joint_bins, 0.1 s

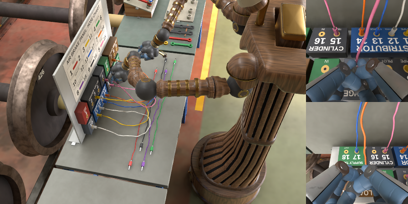R joints 50 102 -117 122 45 -55 47, 721 -231 203, 57 0 -82, 58 71 41, 0, tips 0 28 135, -29 2 100, 0 28 179, -27 0 179. L joints 19 92 -110 91 55 -63 41, 854 0 201, 57 0 -82, -58 71 -41, 0, tips 0 -27 135, -29 -1 100, 2 -14 177, -13 2 180. Torso joints 440. Base. Camera 221 1337 1705, 17 -62 -77, -98 -22 -4

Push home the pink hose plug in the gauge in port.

128 128 128 128 128 128 128 0 128 128 128 128 128 128 128 128 128 128 128 128 127 128 128 125 129 129 125 0 128 128 128 128 128 128 128 128 128 128 128 128 128 128 128 128
